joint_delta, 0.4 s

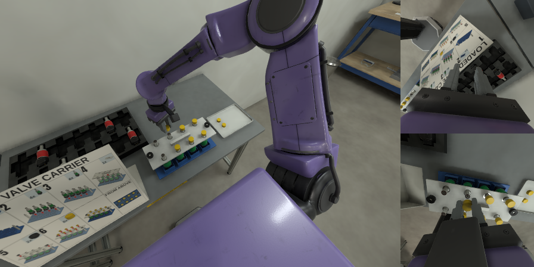R joints 141 12 32 103 -20 -61 38, 483 -111 193, 0 0 -100, 38 -93 0, 23. L joints 139 74 59 98 -27 -131 15, 461 421 330, 0 0 -100, 83 56 0, 36. Torso joints 824. Base. Head -33 56. Camera 110 -39 668, 47 -30 -83, -54 -84 0

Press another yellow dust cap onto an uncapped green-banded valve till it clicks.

R486494494500488520497477 L500499500500500500500500 B500500500
